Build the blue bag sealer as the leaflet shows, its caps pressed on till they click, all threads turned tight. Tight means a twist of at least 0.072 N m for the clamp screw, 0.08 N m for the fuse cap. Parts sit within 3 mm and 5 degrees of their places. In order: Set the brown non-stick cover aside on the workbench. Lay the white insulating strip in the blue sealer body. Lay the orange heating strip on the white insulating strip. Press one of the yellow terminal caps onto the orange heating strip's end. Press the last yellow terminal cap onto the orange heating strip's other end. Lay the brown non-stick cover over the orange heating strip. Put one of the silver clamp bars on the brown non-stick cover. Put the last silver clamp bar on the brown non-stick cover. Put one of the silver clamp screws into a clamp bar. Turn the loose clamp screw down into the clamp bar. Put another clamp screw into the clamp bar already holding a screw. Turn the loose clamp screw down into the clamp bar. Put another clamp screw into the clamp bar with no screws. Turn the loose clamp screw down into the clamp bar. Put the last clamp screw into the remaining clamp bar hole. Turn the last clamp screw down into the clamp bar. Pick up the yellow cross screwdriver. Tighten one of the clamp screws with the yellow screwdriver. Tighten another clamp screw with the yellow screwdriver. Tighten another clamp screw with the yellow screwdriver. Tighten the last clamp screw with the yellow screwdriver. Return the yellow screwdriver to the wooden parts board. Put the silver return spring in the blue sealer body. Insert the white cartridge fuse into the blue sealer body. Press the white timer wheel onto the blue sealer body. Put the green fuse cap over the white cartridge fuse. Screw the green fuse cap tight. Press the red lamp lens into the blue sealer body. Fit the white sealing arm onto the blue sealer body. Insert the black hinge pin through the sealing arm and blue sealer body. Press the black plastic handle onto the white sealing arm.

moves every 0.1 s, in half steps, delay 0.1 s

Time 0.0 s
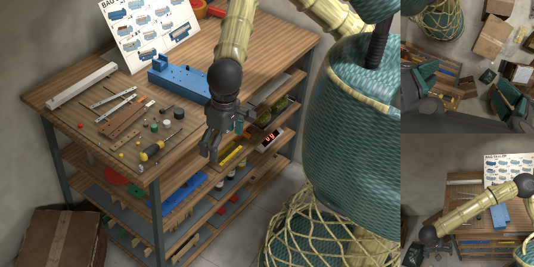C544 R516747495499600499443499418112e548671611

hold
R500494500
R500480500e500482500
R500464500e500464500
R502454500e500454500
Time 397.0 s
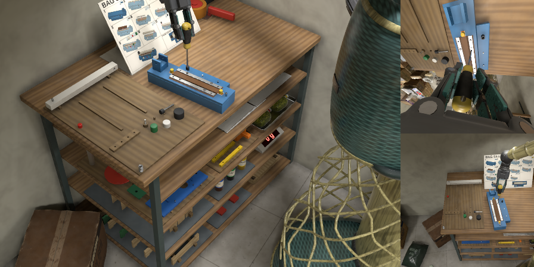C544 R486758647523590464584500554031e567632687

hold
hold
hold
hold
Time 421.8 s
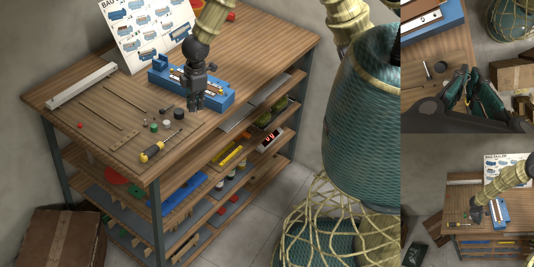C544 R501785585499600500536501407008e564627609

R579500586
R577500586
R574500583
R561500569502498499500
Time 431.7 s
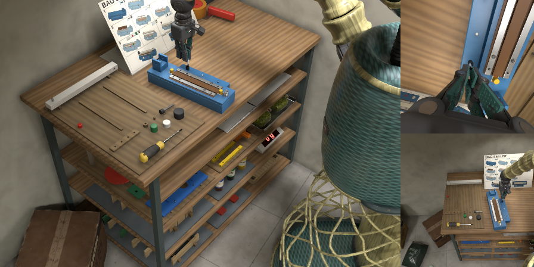C544 R485792659500600500438500421005e556639636

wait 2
R500502500
hold
R498502500
R498502500
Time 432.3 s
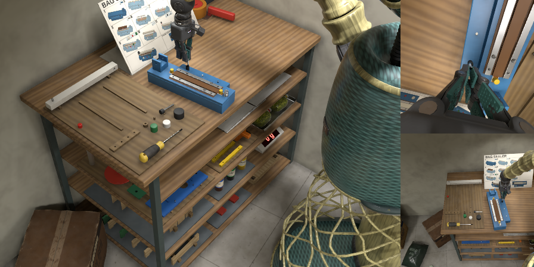C544 R485792659500600501438500421005e556640636

R500504498
R500506498
R500506498
R500504500
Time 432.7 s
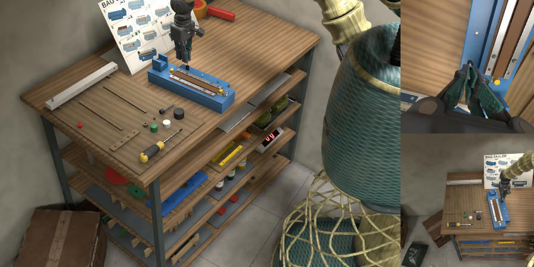C544 R484793659500600500438500421005e555640636

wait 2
R502502500
R502500500500500500500
R502496499
hold
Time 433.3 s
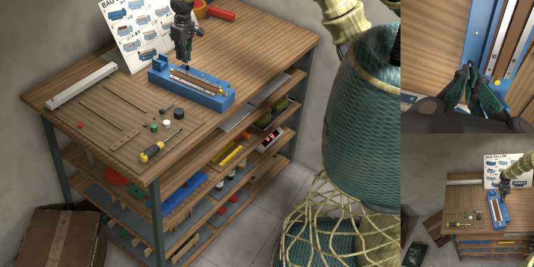C544 R484793659500600500438500421005e555640636

R500498498
R500504500
R500506500
R500504500
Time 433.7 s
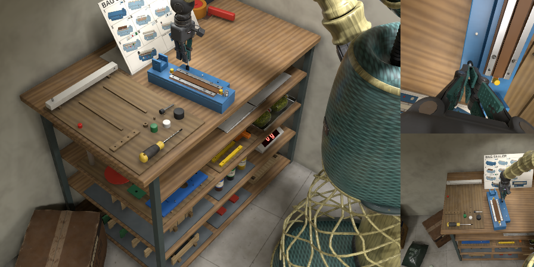C544 R485793659500600500438500421005e555640636

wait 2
R500502498
R500498498
R502496499
hold
R500498498
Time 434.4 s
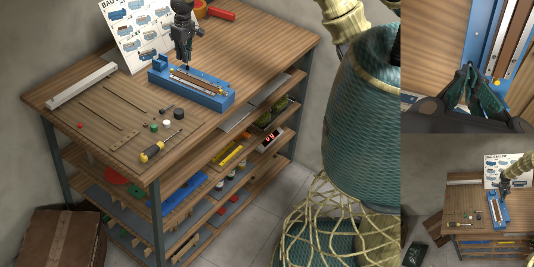C544 R485793659500600500438500421005e556640636

R500504498
R500506500
R500504500
hold
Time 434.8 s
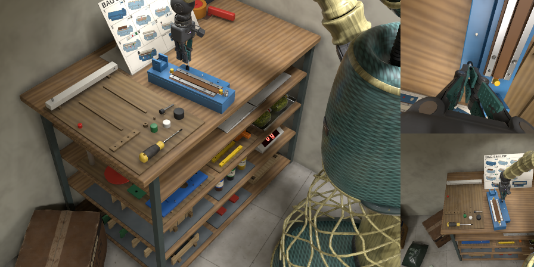C544 R485793659500600500438500421005e555640636

hold
R500502500
R498498501
R498496501
hold
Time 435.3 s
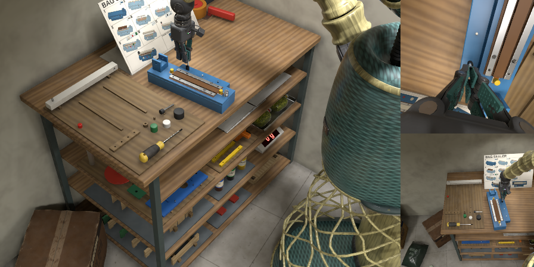C544 R484793659500600500438500421005e555640636

hold
R500502500
R500506500
R500506500
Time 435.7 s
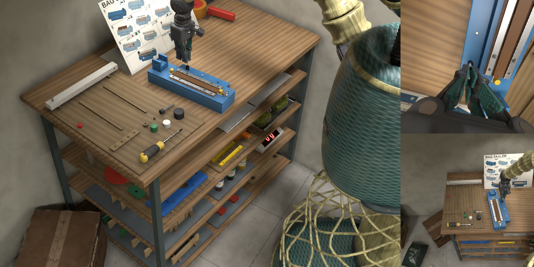C544 R484793660500600500438500421005e555640636

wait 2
R500502498
R501498496
R501496496
hold
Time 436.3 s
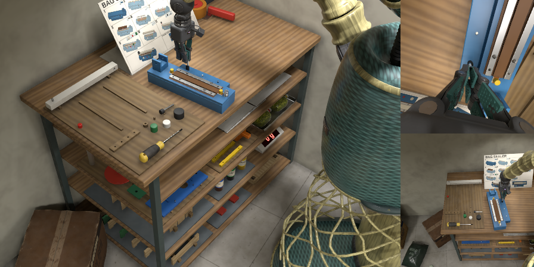C544 R484793659500600500438500421005e555640636

R500498498
R500504498
R500506498
R500504500
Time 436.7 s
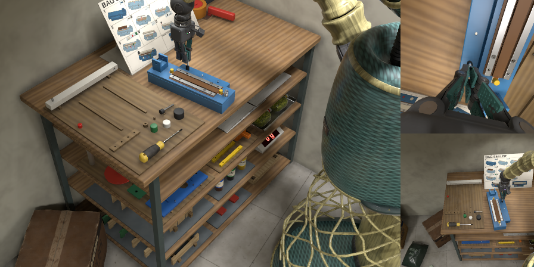C544 R484793659500600500438500421005e555640636

R500504500
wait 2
R502502500
R501498502
R501496502
R500494502
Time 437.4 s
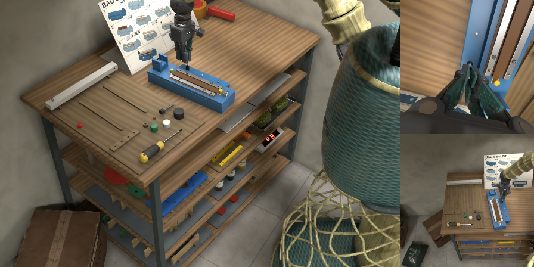C544 R485793659500600500438500421005e555640636

R500498500
R500504500
R500506500
R500506500
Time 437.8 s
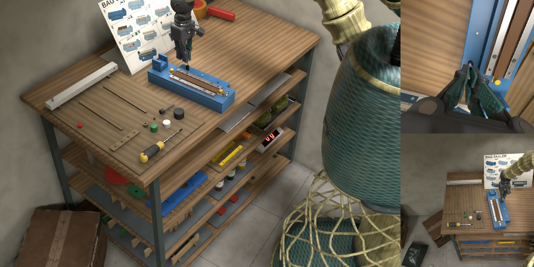C544 R485793660500600500438500421005e555640636

R500504498
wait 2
R500502498
R500498498
R499496498
R499494498
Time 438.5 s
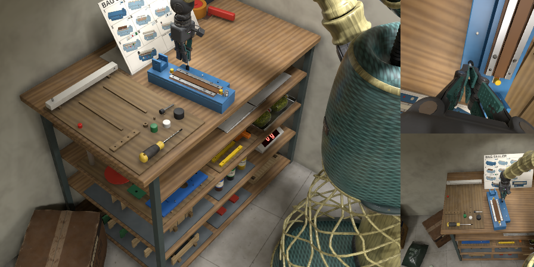C544 R484793660500600500438500421005e555640636

R500498498
R500504498
R500506498
R500506500
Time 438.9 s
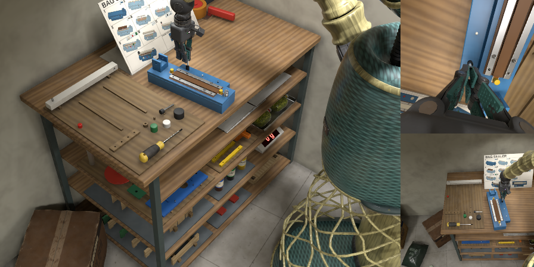C544 R484793659500600500438500421005e555640636

R500504500
hold
hold
R502500500
R502498500
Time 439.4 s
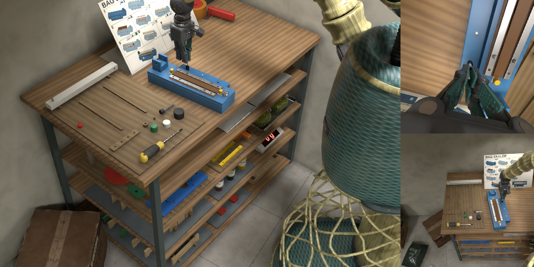C544 R484793659500600500438500421005e555641636

R502496500
R502494499
R502498499
R502504499
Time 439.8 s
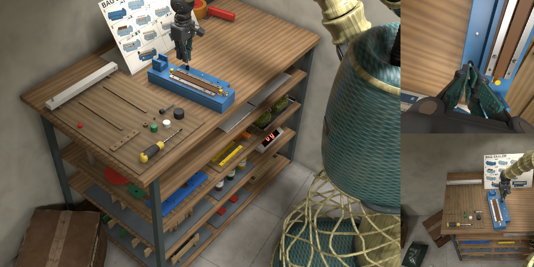C544 R485793659500600500438500421005e556640636

R500506500
R500504500
R500504500
hold
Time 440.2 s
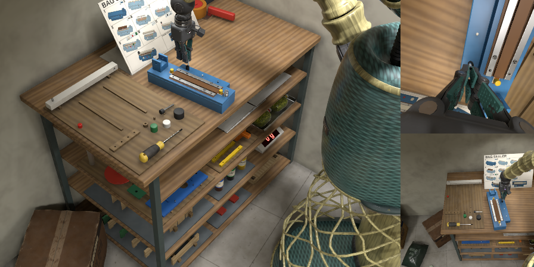C544 R485793659500600500438500421005e555640636

hold
R500502498
R501498496
R501496496
R500494498
R500498498
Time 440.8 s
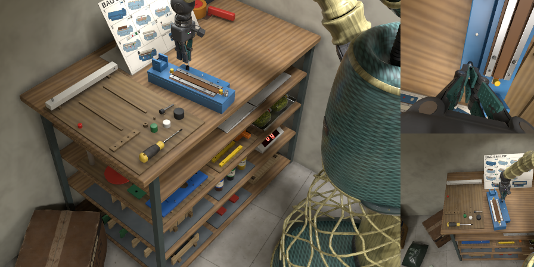C544 R485793659500600500438500421005e556640636

R500504498
R499506498
R498504500
R500504500
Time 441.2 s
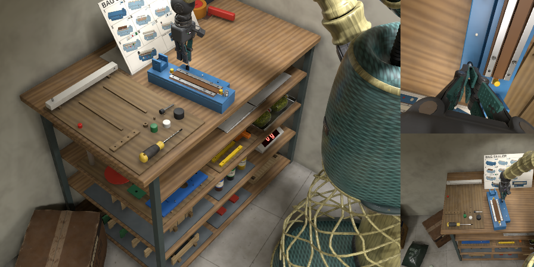C544 R485793659500600500438500421005e555640636

hold
hold
R500500502
R497498503
R497496503
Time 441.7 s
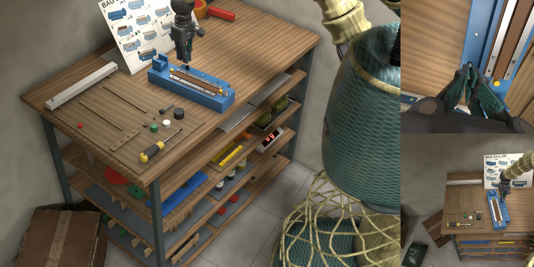C544 R485793659500600500438500421005e555640636

R498494501
R500498502
R500504500
R500506500
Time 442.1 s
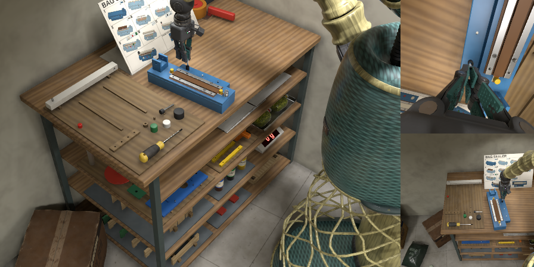C544 R484793660500600500438500421005e555640636

R500504500
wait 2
R500500498
R499498496
R499496496
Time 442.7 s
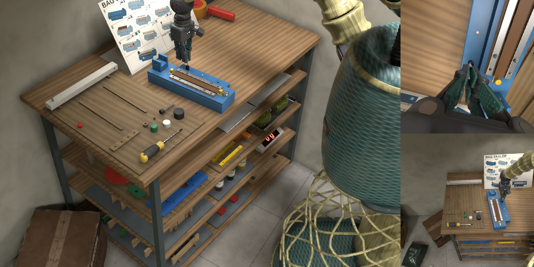C544 R484793660500600500438500421005e555641636

R501494496
R501498496
R500504498
R500506500
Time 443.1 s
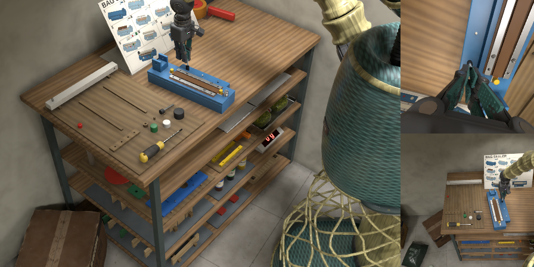C544 R484793659500600500438500421005e555640636

R500504500
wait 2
R502500500
R504498501
R505496503
